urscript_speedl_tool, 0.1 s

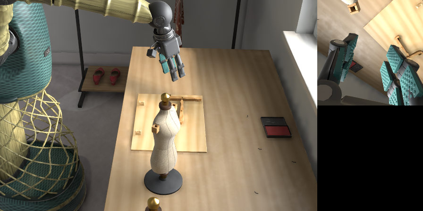R 61 793 1315, 24 96 11, -48 1 88, 50. Base. Camera 1220, 1 58 81, 100 -1 0

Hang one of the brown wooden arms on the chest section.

speedl(in_tool([-0.057, 0.135, 0.249, -0.21, -0.48, -0.64]), a=5)
rq_move(141)
set_base([0.000, 0.000, 0.00])
